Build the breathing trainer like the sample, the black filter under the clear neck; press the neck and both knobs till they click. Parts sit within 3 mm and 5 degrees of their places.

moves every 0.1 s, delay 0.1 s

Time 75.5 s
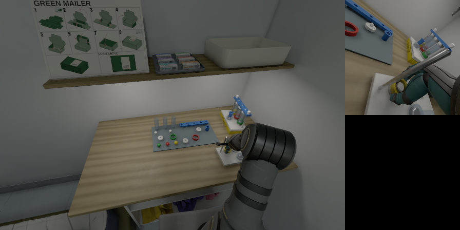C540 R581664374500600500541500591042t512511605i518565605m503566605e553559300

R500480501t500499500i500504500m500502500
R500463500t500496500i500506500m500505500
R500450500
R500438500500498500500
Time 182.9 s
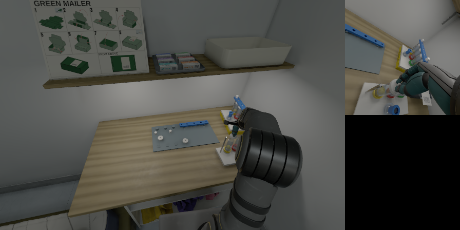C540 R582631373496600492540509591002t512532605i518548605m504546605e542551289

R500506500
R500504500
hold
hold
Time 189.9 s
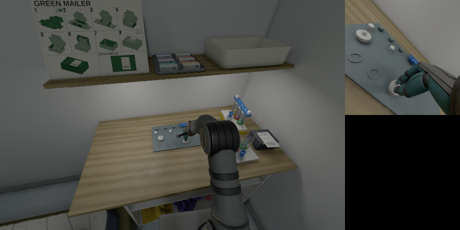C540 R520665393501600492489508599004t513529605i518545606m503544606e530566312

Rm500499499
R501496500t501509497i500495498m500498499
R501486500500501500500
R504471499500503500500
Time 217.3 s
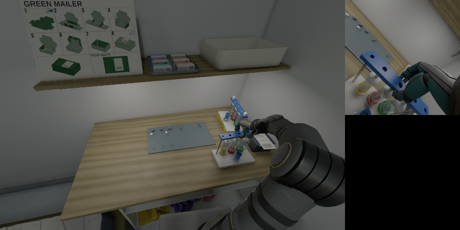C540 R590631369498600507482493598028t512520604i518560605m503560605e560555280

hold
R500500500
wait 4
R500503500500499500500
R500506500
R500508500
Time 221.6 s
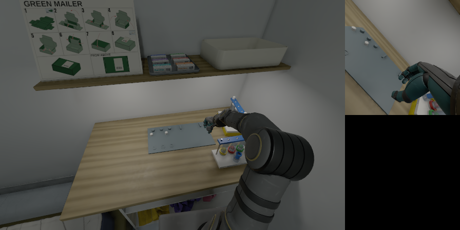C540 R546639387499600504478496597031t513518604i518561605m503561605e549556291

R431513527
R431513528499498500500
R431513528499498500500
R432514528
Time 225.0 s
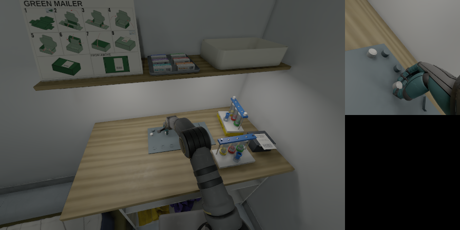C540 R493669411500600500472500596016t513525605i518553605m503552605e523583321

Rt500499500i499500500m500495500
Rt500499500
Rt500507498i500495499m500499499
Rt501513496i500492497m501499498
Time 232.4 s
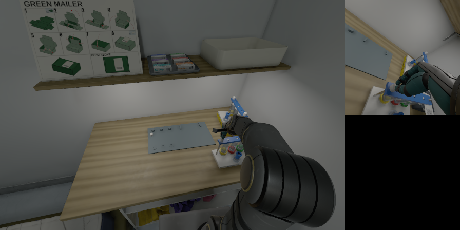C540 R566630365501600500525500597000t513534605i518543606m503542606e539549273

R501503500t501505498i499495498m500498499
R500505501t501510496i499492497m500496498
R500507501t501509497
R500508501t501503499i500497499m500499500
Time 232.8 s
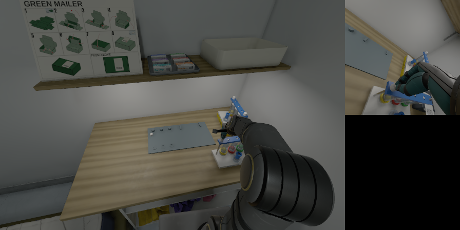C540 R566632365500600500525500597000t512535604i518542605m503540605e539549273

R500509500
R500512500
R500514500
R500514499t501507498i500497499
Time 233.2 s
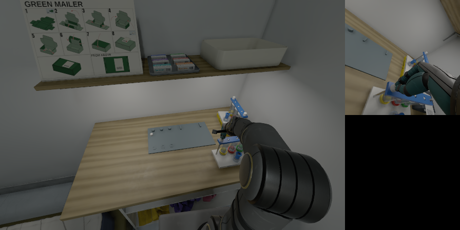C540 R570631369501600501523499597000t512533604i518540605m503539604e545548277

R500514499t502512496i499495497m500499499
Rt502515495i499493497
R500513499498500501500m500499499
Rt502510497i499495498m500498500
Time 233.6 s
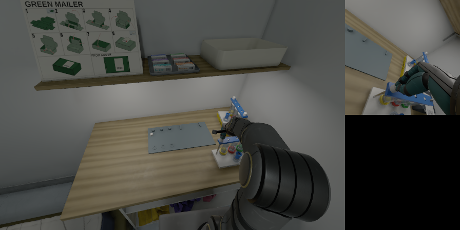C540 R570631369501600502523498597000t512534604i518539604m503539604e545548277

Rt502507498i499497499m500498500
hold
hold
R500507498
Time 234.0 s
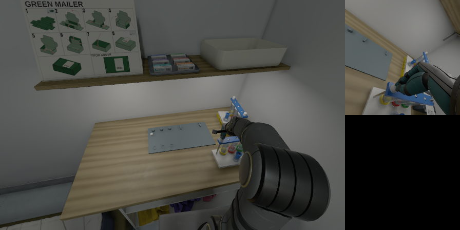C540 R566635367500600502525498597000t511534604i517539604m503538604e540553275

R500501498
R500492498t502507498i500499499m501501500
R498484500499499500500t502508498i500498499
R485484506500496500500t502509497i500496498
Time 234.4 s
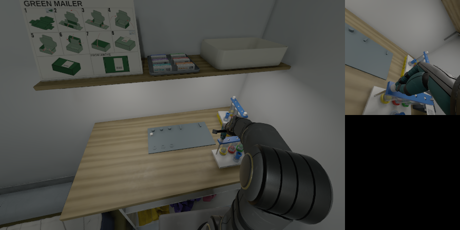C540 R566631365500600500525500597000t512534605i517540605m504540604e539549273

R469493513500492500500m500499499
R453506519500488500500t502503498i500502500m500504500
R443515523500485500500t501492500i501514502m499512501
R439520525500483500500t501485500i501519501m500519501
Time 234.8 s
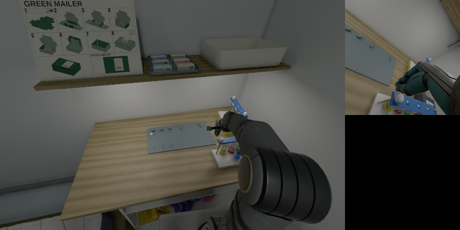C540 R556630369500600500516500599000t511534604i518541605m504543604e539549273

R437522525500482500500t501485501i500518500
R436523525500481500500
R436523525500481501500
R436523525500480501500t500498500
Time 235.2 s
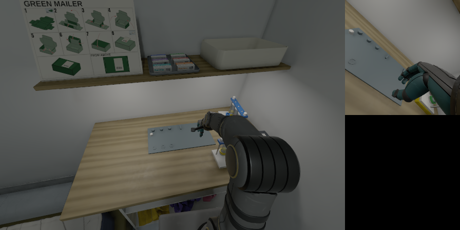C540 R534637378501600500494500600029t513519605i518560606m504560605e536552284

R437523525500479501500
R436523525501479501500
R437523525501479501500
R436522525501479500500
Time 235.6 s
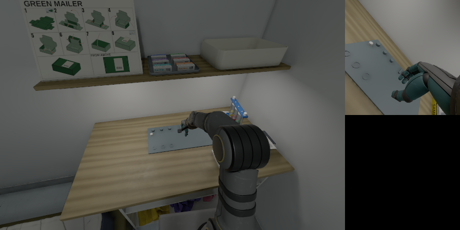C540 R514645386500600500471500596030t513518605i518561606m504560605e534557296

R437522525500479500500
R437522525500479500500
R437523525500480501500
R437523525501481501500
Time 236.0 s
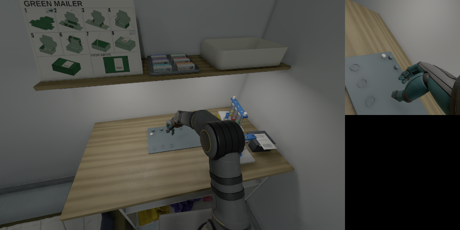C540 R493652394501600499450501587030t513518605i518561606m504560605e530567308

R438523525501482501500
R440521524501483500500
R444520522500485500500
R454516518500488500500
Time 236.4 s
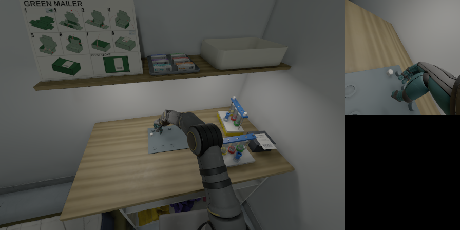C540 R474659402501600500434501575030t513518605i518561606m504560605e522582318

R466513514500492501500
R480511509501495501500
R490510504
R497508501
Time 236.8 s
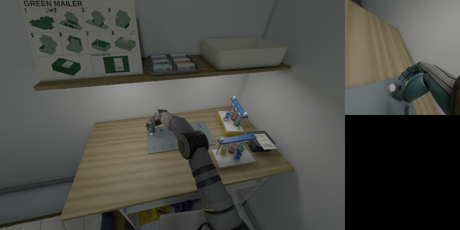C540 R468662407500600500427500569030t513518605i518561606m504560605e523590324

R500506500
R501504500
R501503500
hold
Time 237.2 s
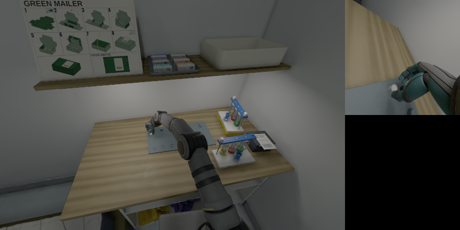C540 R467664407500600500427500568030t513518605i518561606m504560605e522592325

hold
R501500500
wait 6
R502504499
R502509499t500504500i500495500m500497500
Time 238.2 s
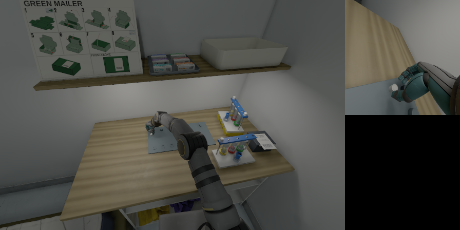C540 R467664407500600500427500569030t513518605i518561606m504560605e522592325

R502513499t500506500i500493500m500495500
R501512499t500506500i500493500m500495500
R501509499t500505500i500493500m500495500
Rt500505500i500493500m500495500
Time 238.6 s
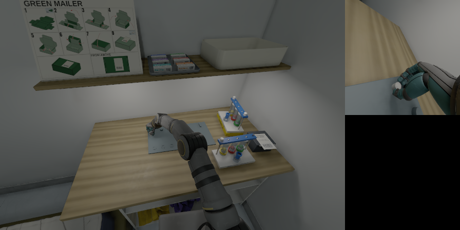C540 R467668407500600500427500568019t513524605i518554606m504555605e522594325

R501502500t500505500m500495500
Rt500500499i500499499m500495500
Rt500504498i500494498m500499499
Rt501510497i499491497m500498499
Rt502516495i499488496m500497498
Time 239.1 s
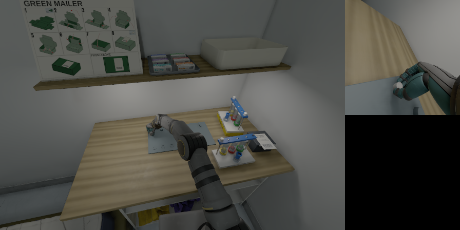C540 R467669407500600500427500568014t513525604i518550606m504551605e522594326

Rt501513497i499491497m500497499
R502494500500501500500t501513497i499491497
R503484500500502500500i499490497
R514476497500504500500t501513496
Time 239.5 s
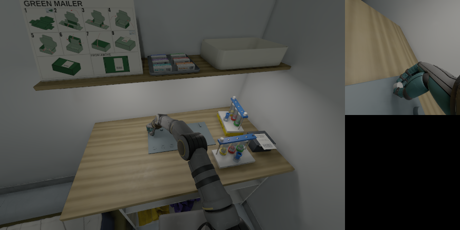C540 R468668407500600500428500569012t512526605i518550606m504551605e522593325

R531473493500507500500t502514496e513462488
R550475490500510500500m500496498
R563478487500512500500
R568480486500514500500t502515495i499489496
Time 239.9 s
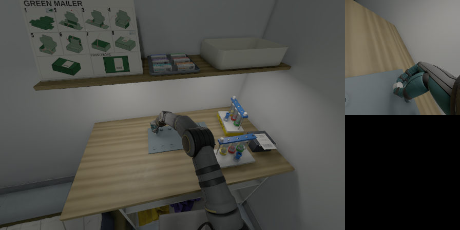C540 R480660404500600501434499575012t512526605i518550606m503551605e528580321

R570482485499515500500t502516495i499488496
R570482485499516499500
R571483485499516499500
R571482486500517499500
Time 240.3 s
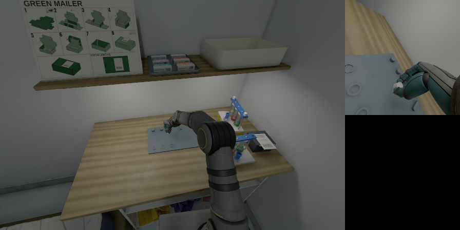C540 R497656399500600500448500585012t512526605i517550606m503551605e531572313

R571482485500517500500
R570482486500518500500
R570483485499518500500
R570483485499519500500
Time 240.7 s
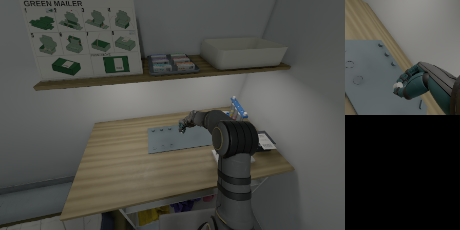C540 R522649393500600501468499595012t512526605i517550606m503551605e540562303

R571483485499519500500
R571482486500519500500
R571482486500518500500
R570482486500518500500
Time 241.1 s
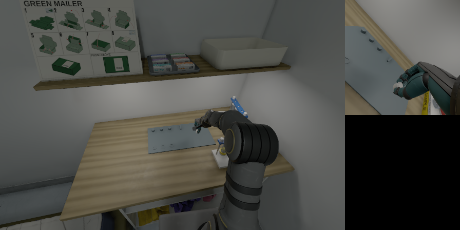C540 R544644389500600500488500599012t512526605i517550606m503551605e544558296

R570482486500518500500
R570483485500518499500
R571483485499518499500
R571483486500518500500
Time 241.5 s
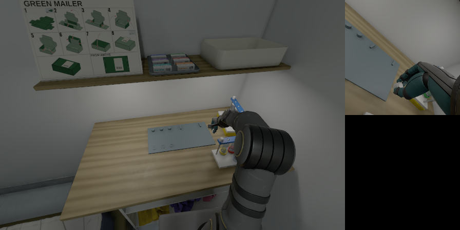C540 R564639384500600501505499600012t512526605i517550606m503551605e546556292

R570482486500517500500
R570482486500517500500
R570483485499516500500
R569483486499515500500
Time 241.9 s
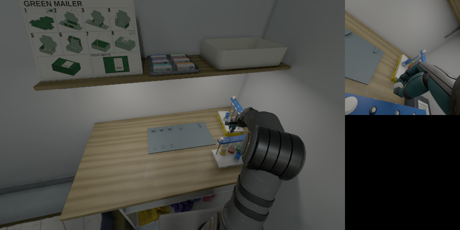C540 R589633379500600500526500596012t512526605i517550606m503551605e550556290

R566484487500513500500
R558485488500511499500
R547489490500509499500
R532494493
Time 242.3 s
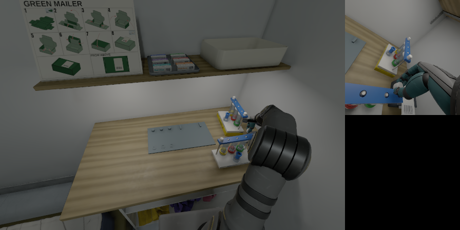C540 R608628375500600500539500592012t512526605i517550606m503551605e554558291

R518501497
R507505499
R502506500
R500506501
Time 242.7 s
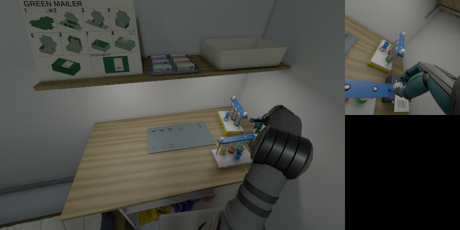C540 R613628374500600500541500591012t512526605i517550606m503551605e556558292

hold
R499503501
hold
hold
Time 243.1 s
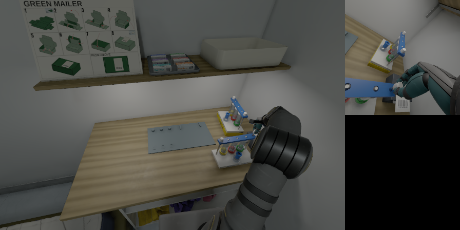C540 R613630374500600500541500591012t512526605i517550606m503551605e556559292

R500500500t501516494i500487495
hold
hold
R500504500
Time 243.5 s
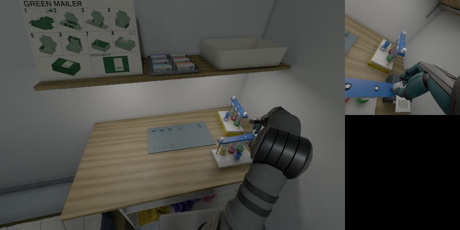C540 R613630374500600500541500591011t511527604i519549606m503551605e556559292

R499507500
R499510500
R499509500
R500508500t504516495m500495498
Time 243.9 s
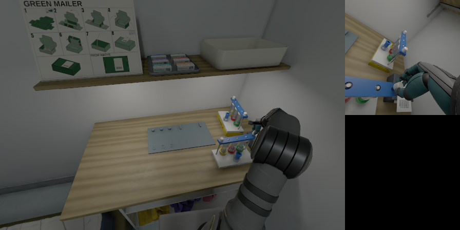C540 R612632374500600500541500591011t511527604i519549606m503551605e557559293

R500507501
hold
R500503500
hold
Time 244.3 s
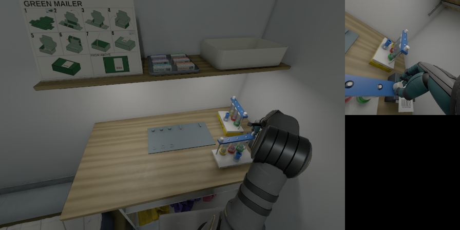C540 R612634374500600500541500591011t511526604i520548606m503551605e557559293

hold
hold
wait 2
R500501501t504516495i497488495
hold
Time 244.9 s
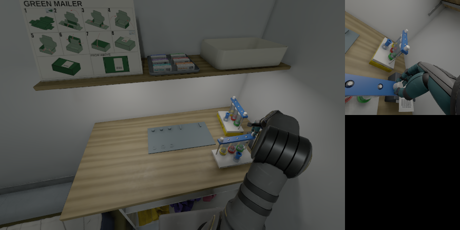C540 R612634374500600500541500591011t512526604i519549606m503551605e557559293

hold
hold
hold
R500500500t501508498i500494498m500498499
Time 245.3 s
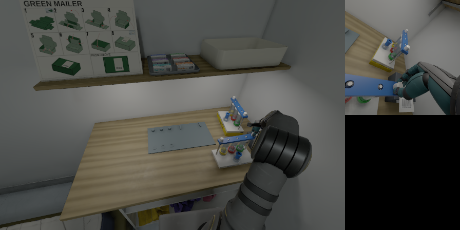C540 R612635374500600500541500591012t513526604i517549606m503550605e557560293

Rt499500500i501500500m500501500
Rt500499500i500501500
Rt500499500i500501500m500502500
Rt500498500i499502500m500502500
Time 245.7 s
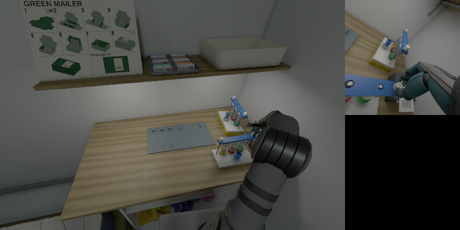C540 R612635374500600500541500591015t513524605i517551606m503552605e557560293

Rt500498500i499502500m500503500
Rt500494500i500509499m500506500
Rt500496499i500507499
R500496500t500498499i501505499
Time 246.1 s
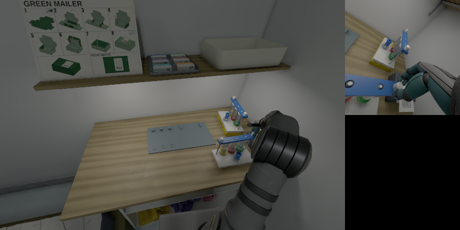C540 R612635374500600500541500591024t513520605i517556606m503556605e557560293

R500492500t500506500i501495500m501498501
R500489500t500505500i501495500m501496500
R500488499t500505500i500495500m501495500
R500491499t500504500i500495500m500495500
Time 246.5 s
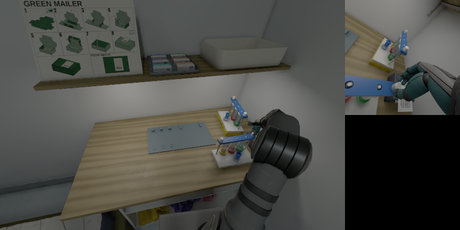C540 R612633374500600500541500591019t513524604i518555605m504555605e557559293

R500493499i500495500m500496500
Rt500503500i500495500m500495500
Rt500504500i500494500m500495500
Rt500504500i500494500m500495500
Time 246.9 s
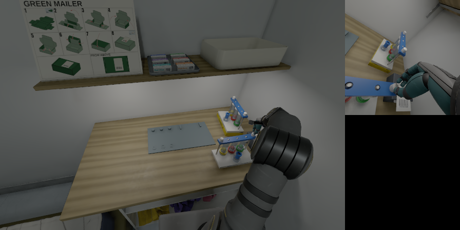C540 R612630374500600500541500591010t513527604i518549606m504549605e556559292

R500500501t500504500i500494500m500495500
R500501501t500504500m500495500
Rt500504500i500497499m500496500
R500502500t500504500
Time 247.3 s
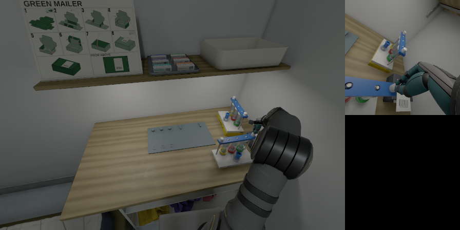C540 R612631374500600500541500591000t513532604i518543606m504543605e556559292

R500502500t500504500m500499500
R500504500t500504498i499496499m500498499
R500506500t501509496i499493497m500497498
R500507500t500503498i499496498m500498499
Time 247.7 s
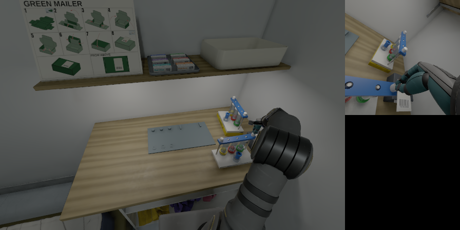C540 R612631374500600500541500591000t513535604i518543606m504541605e556559292

R500508500t500503499i500497499m500499500
R500510500
R500513500
R500515500t501504499
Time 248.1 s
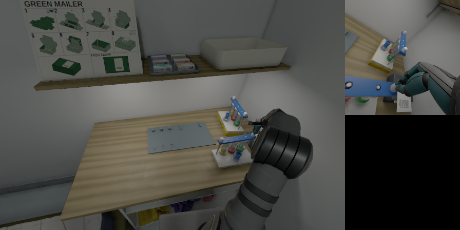C540 R616631378501600501539499592000t512533604i518540605m504540604e562558296

R500517500t501507498i499497499
R500517499t502512496i499495498m500499499
Rt502515495i499493497m500498499
hold
R500516499498500501500t502511496i499494497
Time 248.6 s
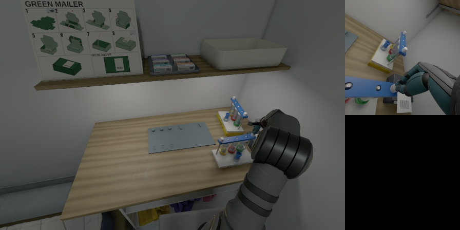C540 R616631379501600502540498592000t511534604i517539604m503539604e562558296

Rt502507498i500497499m500500501
hold
R500514498
R500511499
R499507499
R499504499m500501500
